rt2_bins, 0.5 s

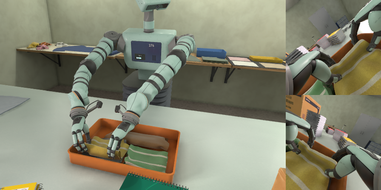R 757 -59 40, 18 45 -87, 97 7 24, 25, tips 12 21 104, 18 58 105, 3 58 105. L 758 46 39, 24 -17 -96, -97 6 -25, 25, tips 13 -21 104, 18 -58 105, 3 -58 105. Base. Camera 1253 263 470, -90 -22 -37, -25 97 3

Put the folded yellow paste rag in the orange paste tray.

0 133 128 134 127 92 128 173 128 127 128 128 128 128 128 128 128 131 128 134 128 94 129 174 128 128 128 128 128 128 128 128 128 128 128 128
